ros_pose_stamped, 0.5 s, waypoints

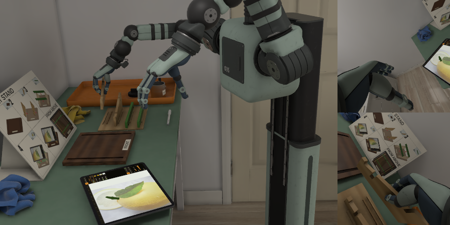R 464 -522 144, 5 5 -100, 99 -13 5, 6, tips 13 30 105, 18 49 106, 3 48 105, -11 46 102. L 467 311 380, 0 0 -100, -100 0 0, 81, tips 13 10 103, 18 -89 104, 3 -89 105, -11 -90 102. Base. Camera 734 1133 688, -30 -88 -37, -94 34 -6
right_pose: {position: {x: 0.4640, y: -0.5217, z: 0.1444}, orientation: {x: -0.752, y: -0.658, z: -0.037, w: 0.003}}
right_gripper: {position: 0.0058}
right_thumb: {thumb_x: 0.0133, thumb_y: 0.0298, thumb_z: 0.1047}
right_index: {index_x: 0.0179, index_y: 0.0486, index_z: 0.1057}
right_middle: {middle_x: 0.0034, middle_y: 0.0479, middle_z: 0.1051}
right_ring: {ring_x: -0.0107, ring_y: 0.0457, ring_z: 0.1022}
left_pose: {position: {x: 0.4671, y: 0.3108, z: 0.3795}, orientation: {x: 0.707, y: -0.707, z: -0.001, w: 0.001}}
left_gripper: {position: 0.0806}
left_thumb: {thumb_x: 0.0126, thumb_y: 0.0103, thumb_z: 0.1033}
left_index: {index_x: 0.0177, index_y: -0.0890, index_z: 0.1043}
left_middle: {middle_x: 0.0034, middle_y: -0.0895, middle_z: 0.1053}
left_ring: {ring_x: -0.0105, ring_y: -0.0901, ring_z: 0.1021}
base: {forward: 0.0000, left: 0.0000, turn_left: 0.000}

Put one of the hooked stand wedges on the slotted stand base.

right_pose: {position: {x: 0.4965, y: -0.4379, z: 0.1456}, orientation: {x: -0.617, y: -0.781, z: -0.094, w: 0.013}}
right_gripper: {position: 0.0000}
right_thumb: {thumb_x: 0.0121, thumb_y: 0.0398, thumb_z: 0.1017}
right_index: {index_x: 0.0175, index_y: 0.0419, index_z: 0.1034}
right_middle: {middle_x: 0.0035, middle_y: 0.0468, middle_z: 0.1046}
right_ring: {ring_x: -0.0105, ring_y: 0.0439, ring_z: 0.1014}
left_pose: {position: {x: 0.4670, y: 0.3108, z: 0.3796}, orientation: {x: 0.707, y: -0.707, z: 0.000, w: 0.001}}
base: {forward: -0.0001, left: 0.0002, turn_left: 0.000}
